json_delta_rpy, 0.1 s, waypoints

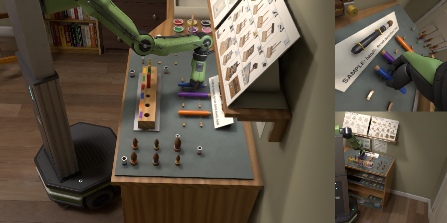R 497 -387 861, 0 32 -95, -52 -81 -27, 13, tips 15 31 124, 23 60 125, 6 59 126, -10 41 58. Base. Camera -360 -1404 1972, 41 59 -70, 84 -54 4

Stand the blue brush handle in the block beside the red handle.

{"arm": {"position": {"x": -10.1, "y": 7.6, "z": 36.9}, "rotation": {"roll": -5.4, "pitch": -8.0, "yaw": 5.7}, "grip": 0.00, "thumb": {"thumb_x": 1.6, "thumb_y": 17.6, "thumb_z": -5.3}, "index": {"index_x": -0.6, "index_y": -8.0, "index_z": -2.8}, "middle": {"middle_x": -0.4, "middle_y": -9.5, "middle_z": -4.0}, "ring": {"ring_x": 0.0, "ring_y": 0.9, "ring_z": -1.7}}}
